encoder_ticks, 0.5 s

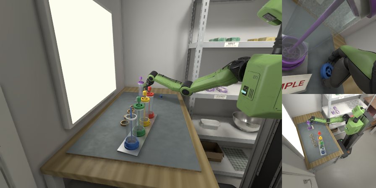R joints 47 35 58 -76 10, 611 -563 27, -17 -24 -96, 81 -59 0, 45, tips 15 17 124, 24 77 125, 6 77 125, -10 41 64. Torso joints 599. Base. Camera 492 568 412, 14 -94 -32, -99 -15 0
2580,2447,2705,1182,2166,45,15,17,124,24,77,125,6,77,125,-10,41,64,599,0,0,2048

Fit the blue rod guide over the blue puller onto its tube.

2601,2454,2728,1142,2152,30,16,29,122,23,70,124,6,69,123,-10,41,58,599,0,0,2048
